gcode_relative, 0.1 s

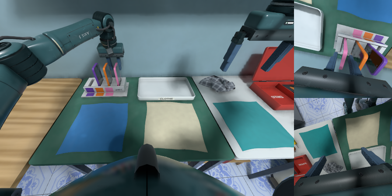R 390 -281 289, 0 0 -100, 0 100 0, 110. L 636 167 148, 13 0 -99, -2 100 0, 34. Base. Head 0 45. Camera 111 0 440, 71 0 -71, 0 -100 0

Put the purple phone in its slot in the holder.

T2 G91 G1 X0.0 Y4.0 Z10.7
